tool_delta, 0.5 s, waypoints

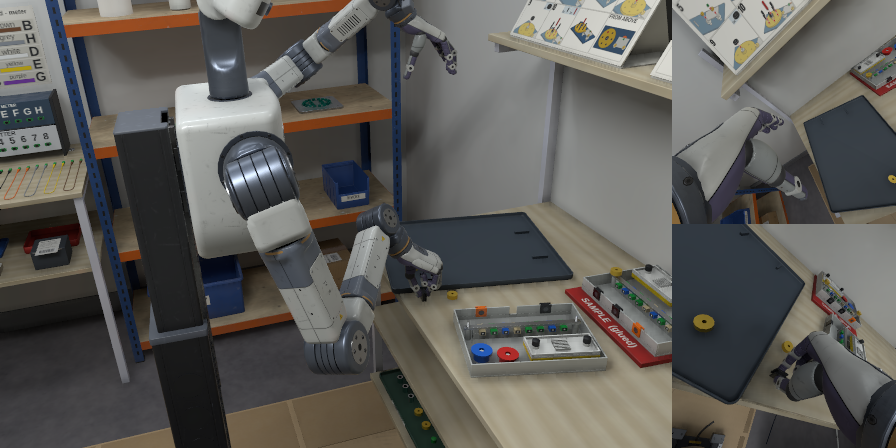R 157 786 1226, 0 100 0, 99 0 11, 0, tips 15 37 124, 16 56 125, 7 44 70, -10 40 62, -21 40 56. L 209 350 1526, 0 100 0, -97 0 -23, 96, tips 15 12 123, 21 -106 124, 4 -106 125, -13 -107 122, -28 -104 102. Base. Camera 814, -3 44 90, 100 6 0

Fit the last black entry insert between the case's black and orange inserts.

R480536431500500455500t502513496i502486495m500500496r500501495l500501497 L500500500 B500500500
